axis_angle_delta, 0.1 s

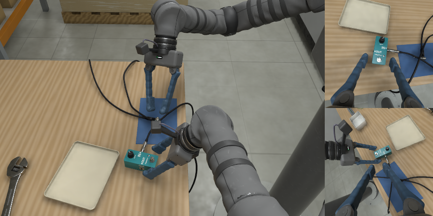R 546 26 143, 8 63 -78, 91 -37 -21, 25. L 549 136 37, 55 -11 -83, -21 -98 0, 70. Camera 499 577 758, 4 -67 -74, -100 -6 0

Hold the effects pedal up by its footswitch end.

right position: 0.0 0.0 0.0; rotation: 0.85 0.52 0.12 0.1
left position: 0.5 -0.1 -0.9; rotation: -0.83 -0.36 -0.43 0.2
